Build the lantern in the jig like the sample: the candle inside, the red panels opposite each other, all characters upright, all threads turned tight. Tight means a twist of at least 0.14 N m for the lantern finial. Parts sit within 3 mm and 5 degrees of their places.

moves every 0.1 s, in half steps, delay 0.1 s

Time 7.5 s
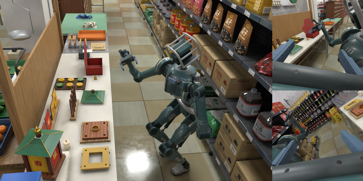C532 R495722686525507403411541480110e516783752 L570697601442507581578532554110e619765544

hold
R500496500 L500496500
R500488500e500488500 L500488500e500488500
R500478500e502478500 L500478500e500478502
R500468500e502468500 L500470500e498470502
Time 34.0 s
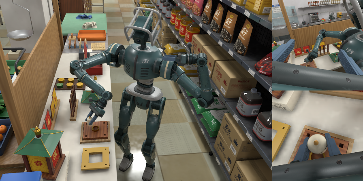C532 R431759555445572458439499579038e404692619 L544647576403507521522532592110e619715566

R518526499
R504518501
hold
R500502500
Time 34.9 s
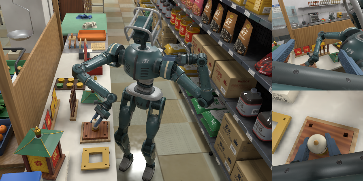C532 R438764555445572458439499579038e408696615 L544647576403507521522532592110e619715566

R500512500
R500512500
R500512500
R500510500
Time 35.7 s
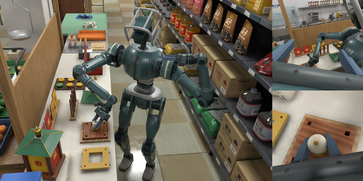C532 R437768555444572458439499579038e409698614 L544647576403507521522532592110e619715566

R498518500
R496520499
R498502498
R500502500
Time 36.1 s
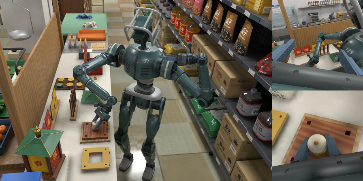C532 R437769555444572458439499579038e409699614 L544647576403507521522532592110e619715566

hold
hold
hold
hold
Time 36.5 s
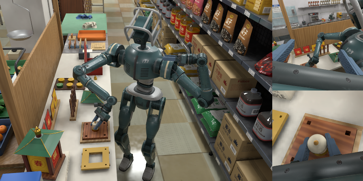C532 R437769555444572458439499579038e409699614 L544647576403507521522532592110e619715566

R500502502500500500518
hold
hold
R500500500
hold
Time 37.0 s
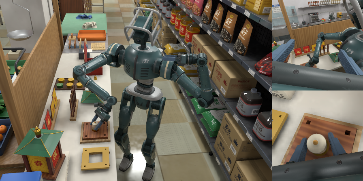C532 R437770555444572458439499579055e409699614 L544647576403507521522532592110e619715566

R500488500
R500470500
R498448502
R495430505500502500500
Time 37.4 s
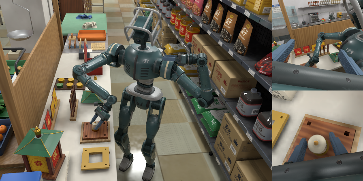C532 R437767555444572458439499579056e408697615 L544647576403507521522532592110e619715566

R479426522500508500500
R459432543500516498486e469458535
R444440560500524498500
R436446567500528500500
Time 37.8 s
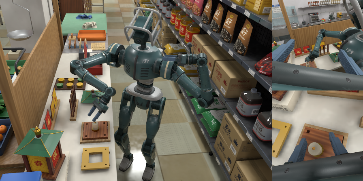C532 R433752560442572462444499583051e403689620 L544647576403507521522532592110e619715566

R433452571502528500500
R431452572502528500500
R431458572502530500500
R431462574500530500500e471480576
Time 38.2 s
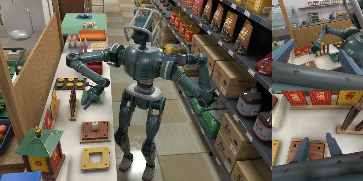C532 R418740576436573475462499593042e394684634 L544647576403507521522532592110e619715566

R431480572500528500500
R430502568502526500500
R441518550502518500500
R459522523
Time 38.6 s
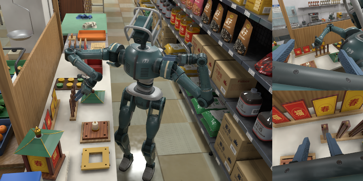C532 R402736591432573489483499598042e388682651 L544647576403507521522532592110e618715566

R478518506500502502500
hold
hold
R500500498
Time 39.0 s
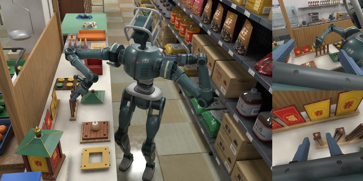C532 R397739594432572491486499599042e387684657 L544647576403507521522532592110e618715566

hold
R498504500
R490516498500502498500
R482530497
R478538496
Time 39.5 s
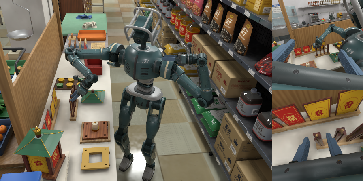C532 R396741594432573492487499599042e387685657 L544647576403507521522532592110e618715566

R478538496
R482534499
R486526499
R492514498e498500498
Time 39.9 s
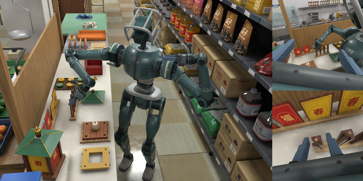C532 R391749593432573492487498599042e387688657 L544647576403507521522532592110e618715566

Re501494496
hold
R500500500500500500468
hold
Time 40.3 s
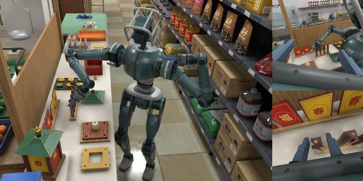C532 R390750593432573492487499599042e387687657 L544647576403507521522532592110e618715566

hold
hold
hold
hold
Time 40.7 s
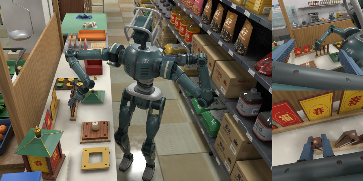C532 R390750593432573492487499599020e387687657 L544647576403507521522532592110e618715566

R500496500
R500480500
R503464496500498500500
R509458485500486500500
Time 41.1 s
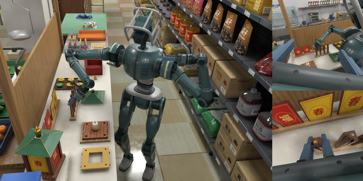C532 R390749593432573492487498599020e387687658 L544647576403507521522532592110e618715566

R513458474500476500500
R517458467498468500500
R522458461498464500500
R524462458500462500500
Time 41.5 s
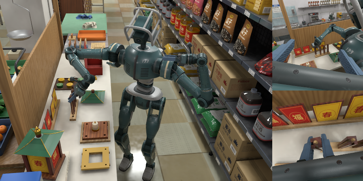C532 R393740588434573481471499596020e387684659 L544647576403507521522532592110e618715566

R527468454500462500500
R528476452500462500500e500484500
R530484451500462500500
R532490449500462500500
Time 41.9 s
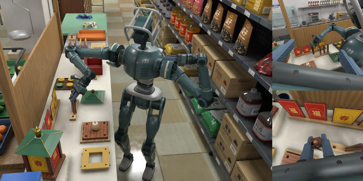C532 R399733578442573464445499584020e387681660 L544647576403507521522532592110e619715566

R533494447498462500500
R533498447498462500500
R535500448500462500500
R537500446500462500500
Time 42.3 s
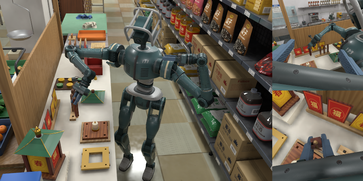C532 R406731567455573448424499565020e388680657 L544647576403507521522532592110e619715566

R535500446500462498500e504492480
R534500450500462498500e503494482
R536500450498462500500e503494482
R536504450498462500500
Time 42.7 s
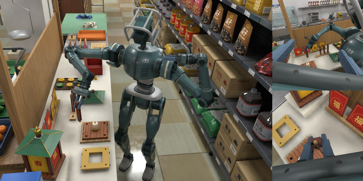C532 R414731555472574438408499540020e388679652 L544647576403507521522532592110e618715566

R534508452500462500500
R533516453500462500500
R531522457498464500500
R530526461498464500500
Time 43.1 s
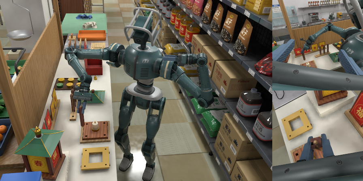C532 R422734544491574433401499512020e390679646 L544647576403507521522532592110e619715566

R527528465500468500500
R517530477500478500500
R509528487500488502500
R505516497
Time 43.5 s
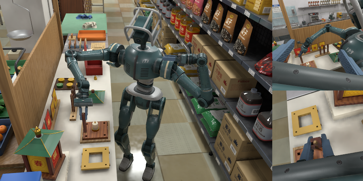C532 R427740537507574433401499489020e391682641 L544647575403507521522532592110e619715566

hold
hold
hold
R500502500
R500506500
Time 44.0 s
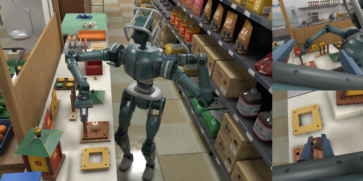C532 R428742537508574433401498487020e392683640 L544647576403507521522532592110e619715566

R500510502
R500510502
R500510502e500498500
R500510500
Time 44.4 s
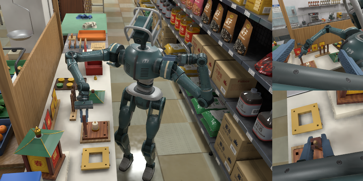C532 R428744537508574433401498487020e392684640 L544647576403507521522532592110e619715566

R500510500
R500512500
R500512500
R500512500
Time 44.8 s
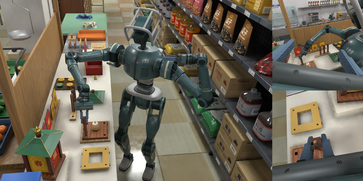C532 R428746537508574433401499487020e392685639 L544647576403507521522532592110e619715566

R500512500
R500508500
hold
hold
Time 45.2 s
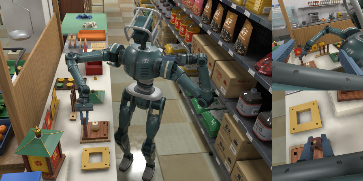C532 R428748537508574433401498487020e392686639 L544647576403507521522532592110e619715566

R500504500500500498519
hold
R500504500500500500500
hold
hold
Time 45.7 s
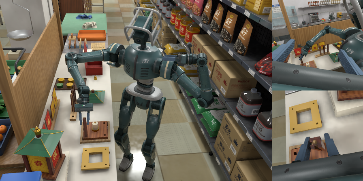C532 R428749537508574433401499487038e392686639 L544647576403507521522532592110e619715566

hold
R499492506
R499478514
R495464527500500500504
